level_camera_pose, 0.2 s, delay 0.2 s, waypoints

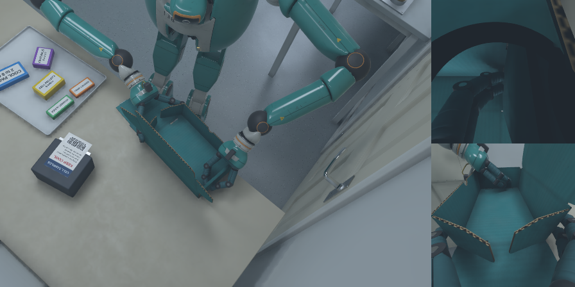R 23 1076 564, 62 34 -70, -74 -3 -67, 126, tips 0 -91 136, 12 90 137, -12 85 140. L 166 1083 384, -51 65 -56, 71 -5 -70, 4, tips 0 16 144, 12 -5 143, -12 -4 146. Base. Camera 1963, 15 89 42, 99 -17 0
R506769391562534430426497433126t500500500i500500500m500500500 L541771346449565444571495430004t500500500i500500500m500500500 B500500500

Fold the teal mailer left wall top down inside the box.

R506770391563534430427496432126t500502501i500499501m500497502 L541772346449565444571496430000t500481491i500486505m500488503
